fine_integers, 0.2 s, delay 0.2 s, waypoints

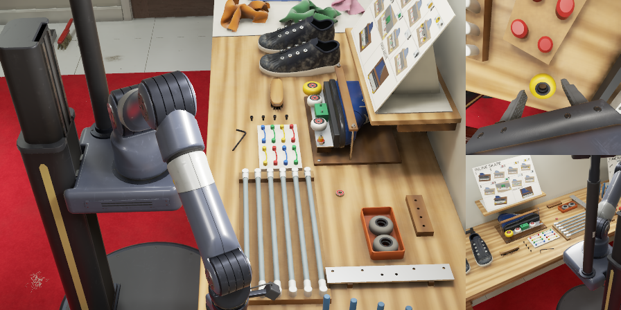R 287 -518 40, 0 1 -100, 56 -83 -1, 72. Base. Camera 326 -1271 1144, -2 78 -63, 100 0 -4
28661,-51787,4040,-29954,-9188,36,7224,0,0,0

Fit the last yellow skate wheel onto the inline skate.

28631,-51644,1750,-29975,-9034,26,7224,-19,-22,-10
